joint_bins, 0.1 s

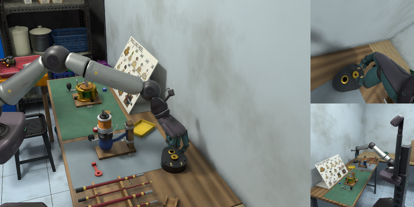R joints -4 56 -18 52 -10 43 42, 781 -102 84, 0 -1 -100, 78 -63 1, 35, tips 15 22 125, 24 71 125, 6 72 126, -10 41 66, -21 39 60. Torso joints 575. Base. Camera 639 -1053 794, 5 88 -48, 100 -5 3

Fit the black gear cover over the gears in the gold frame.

128 130 128 129 128 125 129 88 128 130 128 128 126 128 128 126 128 128 128 128 128 128 128 128 128 128 128
